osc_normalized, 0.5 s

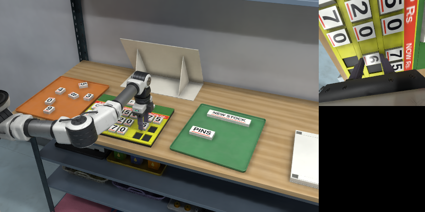R 782 -162 916, 0 0 -100, 86 51 1, 45. Base. Camera 103 -1171 1801, 51 67 -55, 79 -61 -1

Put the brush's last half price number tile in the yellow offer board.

[0.000, 0.000, 0.012, 0.000, 0.000, 0.000, -0.09, 0.000, 0.000, 0.000]
